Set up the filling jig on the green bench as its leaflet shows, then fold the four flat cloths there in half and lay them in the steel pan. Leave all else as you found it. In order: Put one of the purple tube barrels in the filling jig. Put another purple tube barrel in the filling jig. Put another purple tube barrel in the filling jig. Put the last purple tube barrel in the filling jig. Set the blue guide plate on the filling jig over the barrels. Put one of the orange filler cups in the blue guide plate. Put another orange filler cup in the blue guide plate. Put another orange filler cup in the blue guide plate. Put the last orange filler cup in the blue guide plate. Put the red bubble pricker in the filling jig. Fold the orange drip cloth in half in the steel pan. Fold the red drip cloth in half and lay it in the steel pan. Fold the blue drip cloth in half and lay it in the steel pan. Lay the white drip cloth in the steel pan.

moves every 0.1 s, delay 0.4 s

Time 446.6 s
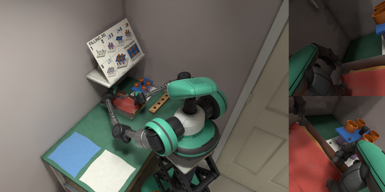C545 R485803539480597517504484599037t515521624i524573625m506572625r490540566l478539559e572745535 L444804561509588546495547412037t515479625i523427626m506427625r490460566l478461560e467771441

R494498486499499498500 L494497490
R497499491 L496498493
R499499496 L499499497
hold
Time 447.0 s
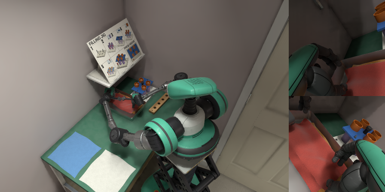C545 R481802531484598514500486599037t515521624i524573625m506572625r490540566l478539559e566745532 L440802555509588546495547412037t515479625i523428626m506427625r490460566l478461560e464773435

R500500500
hold
R500500499 L500499499
R499499497500499500500 L498499496
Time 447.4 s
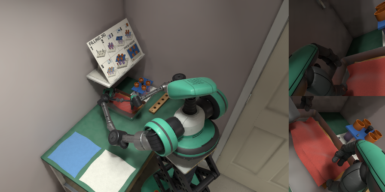C545 R479801526486598513499487599037t515521624i524573625m506572625r490540566l478539559e563745530 L438802552510588546495547412037t515479625i523428626m506427625r490460566l478461560e463773432

R497499494 L496499492
R495499491500498499500 L492499486500499501500
R493499488499497499500 L490499481
R493498487499497499500 L488499478499499500500
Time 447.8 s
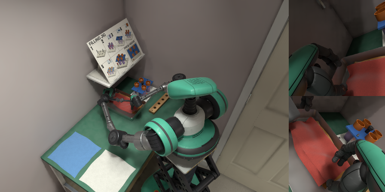C545 R479801526486598513499487599037t515521624i524573625m506572625r490540566l478539559e563745530 L438801552510588546495547412037t515479625i523427626m506427625r490460566l478461560e463773432

R493498486499497499500e491497494 L488499478
R493499487499497499500e491497493 L489499478
R493499487499497499500e492499493 L489499479500499500500
R493498486499498499500e492499493 L488498479
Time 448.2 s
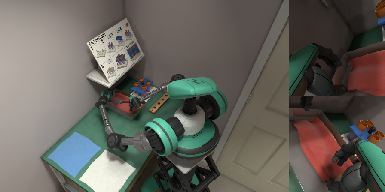C545 R477801522486598512495488599037t515521624i524573625m506572625r490540566l478539559e561745528 L435801545508588546496547412037t515479625i523427626m506427625r490460566l478461560e461774426

R493499487499498499500 L489499479499499499500
R494498490499498500500 L491499484
R496499493 L494499490
R499500497500499500500 L498499495
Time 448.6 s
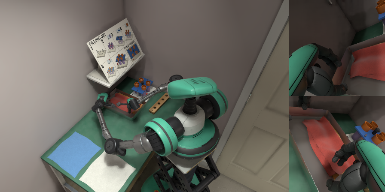C545 R474801516488599510491489599037t515521624i524573625m506572625r490540566l478539559e557745525 L430801535507589546497546411037t515479625i523427626m506427625r490460566l478461560e459774418

hold
hold
L500500500
R500499500
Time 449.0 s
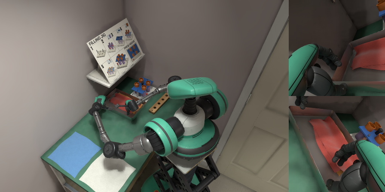C545 R472800512488599508489490599037t515521624i524573625m506572625r490540566l478539559e555745523 L426800529508589545498546411037t515479625i523427626m506427625r490460566l478461560e458775412

hold
R500499500
R500499500
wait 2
B500501501
B499505508
B498513520
B497523535
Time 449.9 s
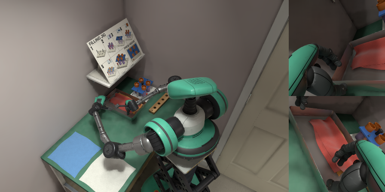C545 R472800512488599509488490599037t515521624i524573625m506572625r490540566l478539559e555745523 L426800529508589545498545411037t515479625i523427626m506427625r490460566l478461560e458775412

B495532548
B493539558
B492543566
B492546571
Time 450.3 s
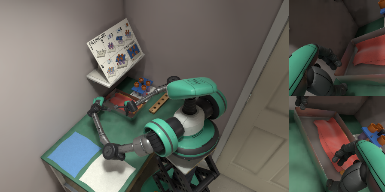C545 R468800508488599508485490598037t515521624i524573625m506572625r490540566l478539559e550745521 L422800523506589545500545411037t515479625i523427626m506427625r490460566l478461560e457775407

B492547572
B492546570
B492543565
B493537557
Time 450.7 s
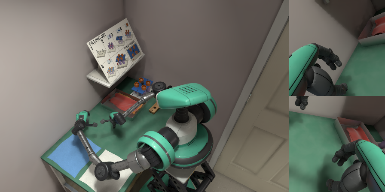C545 R444800476487599506469490595037t515521624i524573625m506572625r490540566l478539559e524745503 L397801484499589546516545412037t515479625i523427626m506427625r490460566l478461560e451775375

B495530546
B497521532
B499512517
hold
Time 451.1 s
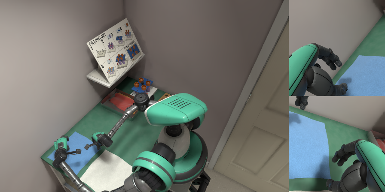C545 R424800433486599503450490586037t515521624i524573625m506572625r490540566l478539559e496745477 L376801431489589545534546418037t515479625i523427626m506427625r490460566l478461560e452775337

hold
hold
hold
hold
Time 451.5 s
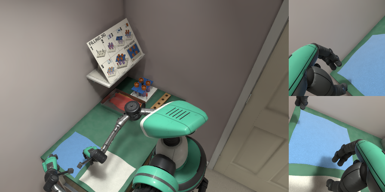C545 R418800411486599502441490580037t515521624i524573625m506572625r490540566l478539559e485745462 L370801403485589544542546422037t515479625i523427626m506427625r490460566l478461560e455775318

hold
hold
hold
R499500503500499500500t500495500i500506500m500506500 L501500501499499500500t500505500i500495500m500495500
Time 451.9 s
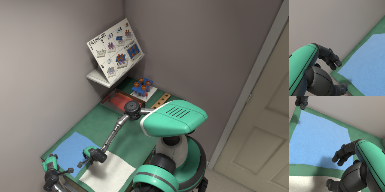C545 R418800412486599502441490580037t515521624i524573625m506572625r490540566l478539559e485745462 L370800404485589543542545421037t515479625i523427626m506427625r490460566l478461560e455775318

R498500507500498500500t500490500i500511500m500511500 L501500501499498499500t500510500i500489500m500489500
R497500512500497500500 L501500503498497498500t500510500
R495501517499496500500 L501501504496496497500
R494501522499495499500 L501501505495495496500
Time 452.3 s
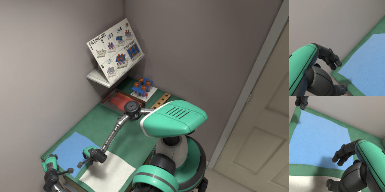C545 R418800412486599502441490580037t515521624i524573625m506572625r490540566l478539559e485745462 L370800404485589543542545421037t515479625i523427626m506427625r490460566l478461560e455775318

R493501526499494499500t500499500 L502502506494494496500
R492501528499493499500 L502502507494493496500
R491501529498493499500 L502502507494492495500
R491502529498493499500e511495521 L502502507494493495500
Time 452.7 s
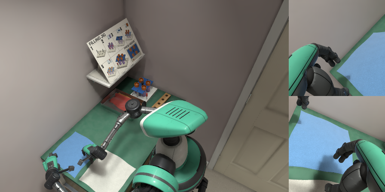C545 R416801417486599501438490578057t515511624i524583625m506583625r490540566l478539559e486744467 L371801405485591539547541422057t515489625i524417626m506417625r490460566l478461560e454774318

R492502528499494500500 L502502507494493496500
R491503527499494500500 L502504507494493495500
R490505527499494499500 L501504508494493495500
R489508526500494499500 L500506508494493495500
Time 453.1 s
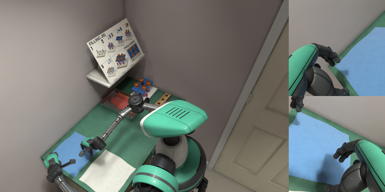C545 R412801428488599498430493571058t515510624i524584625m506583625r490540566l478539559e491744476 L371802408489595530557531424058t515490625i524417626m506417625r490460566l479461560e453772319

R489510525500494499500 L500508509495492495500
R488511525499494499500 L500509509495492494500
R488510524499494499500 L500508509495492494500
R489511523500495499500e503501503 L501510509496493495500
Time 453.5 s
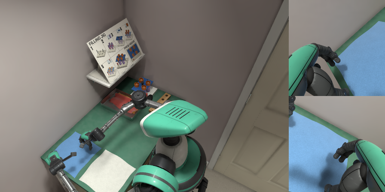C545 R408803440490599495424495564058t515510624i524584625m506583625r490540566l478539559e495743484 L372804410493598521567520429058t515490625i524417626m506417625r490460566l479461560e450770324

R490513521500496499500e501502501 L500511508496494496500
R492513515500497500500e501504500 L500512506497496497500
R496513508500498500500 L500512504499497498500
R498510503 L500510501
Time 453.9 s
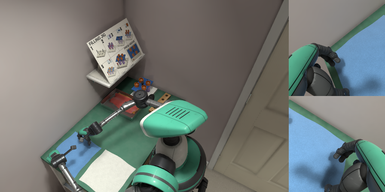C545 R403808451493600494418498557058t515510624i524584625m506583625r490540566l478539559e497745486 L372808414500599513577508436058t515490625i524417626m506417625r490460566l479461560e448770331

R500507501 L500507500
R500503500 L500503500499500500500
R500501500
L500500500500500500500
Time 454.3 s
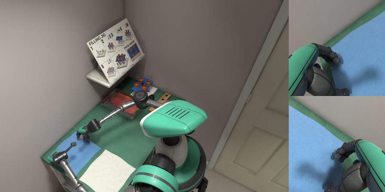C545 R399814458495600493415499553058t515510624i524584625m506583625r490540566l478539559e497746486 L372813417505599510581502442058t515490625i524417626m506417625r490460566l478461560e448770337

hold
hold
hold
hold
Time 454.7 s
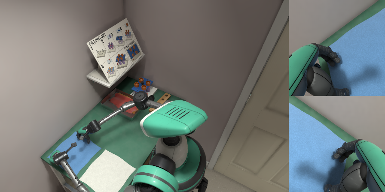C545 R399816458494600493415499552058t515510624i524584625m506583625r490540566l478539559e497747486 L372815417505599509581501442058t515490625i524417626m506417625r490460566l479461560e448770337

R500500499 L500499499
hold
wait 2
R501501500 L501501500
R501503501 L500503500
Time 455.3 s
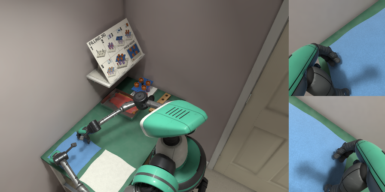C545 R399816458494600493415499553058t515510624i524584625m506583625r490540566l478539559e497747486 L372815416505599509581501442058t515490625i523417626m506417625r490460566l478461560e448770337

R500504501 L500504500
R500505501 L500505500499500501500
R500505501 L500506500
R500505501 L500505500
R500504501 L500504500
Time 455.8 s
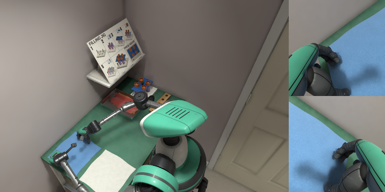C545 R399816458494600493415499553058t515510624i524584625m506583625r490540566l478539559e497748486 L372816416505599509581501442058t515490625i523417626m506417625r490460566l478461560e448770337

R501504500m500501501 L500503500
L500502500
R501504500500500499500
hold
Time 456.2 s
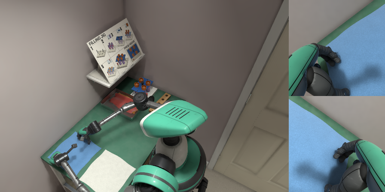C545 R399819458494600493415499553058t515510624i524584625m506583625r490540566l478539559e497749485 L372818416504600508581501442058t515490625i523417626m506417625r490460566l478461560e449771338

Rm500501501
Rt500503500i500497500m500498501 Lt500496500i500503500m500503500
Rt500505500i500495500m500496501 L500502500t500494500i500505500m500505500
Rm500495501
Rt500505500i500495500m500495500 Li500505500m500505500
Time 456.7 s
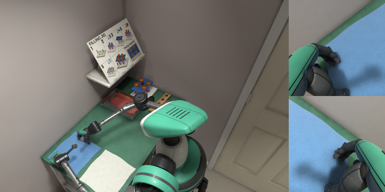C545 R399819458494600494415498552058t515510624i524584625m506583625r490540566l478539559e497749485 L372819416504600508581501442058t515490625i523417626m506416625r490460566l478461560e449771338

Rt500504500i500495500m500499500 Li500505500m500505500
Rt500504500i500495500 Lt500495500i500505500m500505500
R501504500i500495500 Li500505500m500505500
R501504500500500499500t500504500i500495500m499500500 L500503500t500495500i500505500m500506500
Rt500505500i500495500 Li500505500
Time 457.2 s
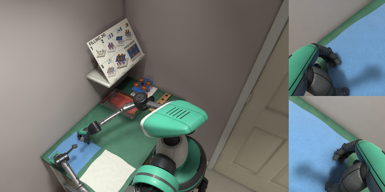C545 R399819459494600494415498552051t515514624i524578625m507582625r490540566l478539559e497749485 L372819416504600508581501442052t515488625i523422626m506419625r490460566l478461560e449771338

R500504500i500495500 Lt500495500i500506500m500506500
Rt500505500i500495500m500500501 L500503500499500500500t500494500i500506500m500506500
Rt500505500i500495500 Li500506500m500506500
Rt500506500i500495500 Lt500493499i500506500m500507499
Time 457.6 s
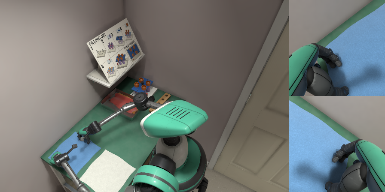C545 R399819458494600494415498552047t515515625i524572625m507583625r490540566l478539559e497749485 L372819416504600508581502442046t515486625i523428626m506422626r490460566l479461560e449771338

Rt500506499i500495500 Lt500493499i500506500m500507499
Rt500507499i500495500 Li500506500m500507499
Rt500502499i500495500 Lt500495500i500506500m500507499
Rt500499500i500495500 Lt500496500i500507499
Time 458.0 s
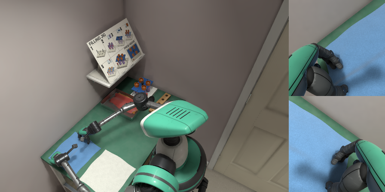C545 R399819458494600494415498552043t515516625i524566625m506584625r490540566l478539559e497749485 L372819416503600508581502442037t515482625i523435626m507425626r490460566l478461560e449771338

Ri500494500m500501500 Lt500496500i500507499m500506499
Ri500494500 Lt500495500i500506500m500506500
Ri500494499 Lt500495500i500505500
Ri500494499 Lt500494500i500505499m499506500
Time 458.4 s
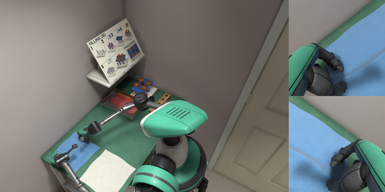C545 R399819458494600494415498552036t515521624i524560626m506583625r490540566l478539559e497749485 L372819417503600508581502442025t515476624i524442626m507430626r490460566l478461560e449771338

Ri500495499 Lt500495500m499501500
Ri500496500 Lt500495500
Rt500506499i499499499m500498500 Lt500494500m500501499
Rt501517496i498494497m499492499r500501498l501500499 Lt500494500
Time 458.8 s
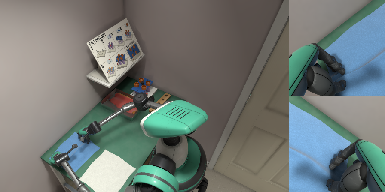C545 R399819458494600494415498552032t515521624i524553626m507583625r490540566l478539559e497749485 L372819416503600508581502442015t515471625i524449626m507434626r490460566l478461560e449771338

Rt502528492i496490495m499486498r500500497l501500497 Lt500493499
Rt502527491i497491495m499483497 Lt500492498i498504499m500504499
Rt502525492i497491496r500500497 Lt501481493i496510496m499509497r500500497l500500498
Rt503526492i497489495m500493499r500500497l500500498 Lt503472488i494515494m499513495l501500497
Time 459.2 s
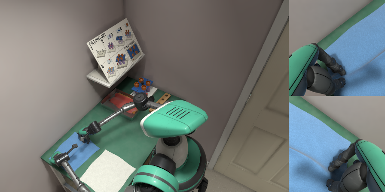C545 R399819458494600494415498552029t515521624i524547625m507583625r490540566l478539559e497749485 L372819417503600508581502442009t515467625i524452625m506434626r490460566l478461560e449771338

Rt503526491i496490495m500495500l500500498 Lt503468486i494516493m499512495r500500497
Rt503526490i495490495m500495499r500500497l500501498 Lr500500497l501499497
Rt503526490m500495499l500501498 Li492514493r500500497
Rt503526490r500501497l500501498 Lm500506497r500500497l501500498
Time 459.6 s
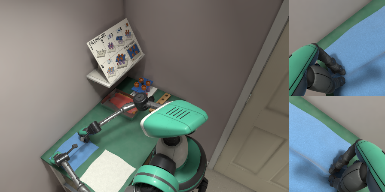C545 R399819458494600494415498552009t515531623i522543623m506567622r490540563l479539556e497749485 L372819416504600508581501442005t515465625i524452625m506438625r490460566l478461559e449771338

Rm500497500l500501498 L498504498r500500497l500500498
Rt504526490r500501498l500501498 Lt504473487m500507497l500500498
Rt504525489 Lr500499497l500500498
Rt504525489i495486493m500498499r499501499 Ll500499498
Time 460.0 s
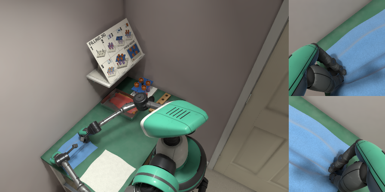C545 R399819458494600494415499552004t515535623i523546624m506561621r490540560l479540554e497749485 L372819417504600508581502442000t515460624i526452625m505445622r490460562l479460555e449771338

Rt504525489
Rr500501499 Lr500499498
Rm500498500r500502499 Ll500499499
R500504503i494486493 Lr499499499
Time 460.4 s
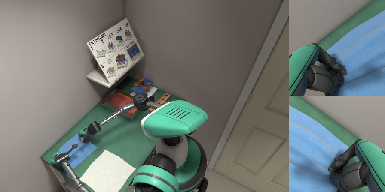C545 R399819458494600494415499552001t515537623i523547625m506559621r490541557l478542551e497749485 L372819417504600508581502442000t515459624i526451625m505444622r490459559l479460553e449771338

Lr499499499
Rt503524489
hold
Lr500499500
Rm500498499
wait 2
